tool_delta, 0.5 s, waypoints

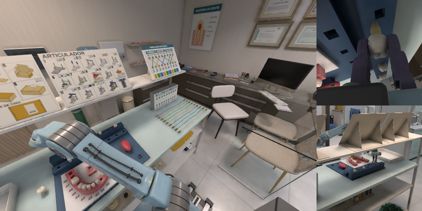R -556 595 415, 1 92 39, -72 -26 65, 20. Base. Camera 696, 0 56 83, 100 0 0

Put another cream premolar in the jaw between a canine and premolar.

R439365461490513439480 B500500500
